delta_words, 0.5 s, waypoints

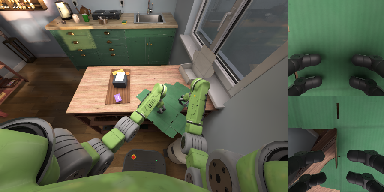R 328 656 369, 7 99 8, -72 0 69, 30, tips 18 -23 131, 18 23 130, -18 23 130, -18 -23 131. L 111 736 377, 4 100 -3, 70 -5 -71, 40, tips 18 28 131, 18 -28 131, -18 -28 130, -18 28 131. Base. Camera 1518, 0 82 57, 100 0 0

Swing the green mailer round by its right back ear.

R left 1 down 30 away 3 tipaway 0 close 10t500504498i500495498m500495498r500505498 L left 2 down 11 near 1 tipnear 1 open 8t500500500i500492504m500489506r500500500 B500500500
